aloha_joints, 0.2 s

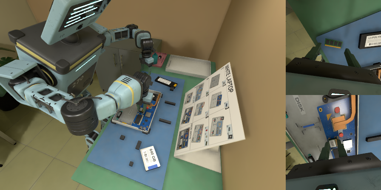R joints 124 16 -100 93 -85 81 -14, 495 -28 41, 0 0 -100, 100 1 0, 25. L joints 101 72 -71 127 87 -94 111, 400 327 51, 0 0 -100, 83 -55 0, 76. Torso joints 386. Base. Camera 666 -494 646, -24 67 -71, 94 34 1
[1.759, 1.252, -1.246, 2.216, 1.513, -1.648, 1.931, 0.69, 2.162, 0.285, -1.742, 1.631, -1.486, 1.419, -0.251, 0.22, 0.386, 0.000, 0.000, 0.000]

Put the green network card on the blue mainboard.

[1.759, 1.251, -1.246, 2.216, 1.513, -1.648, 1.931, 0.69, 2.155, 0.284, -1.746, 1.630, -1.493, 1.413, -0.251, 0.14, 0.386, 0.000, 0.000, 0.000]
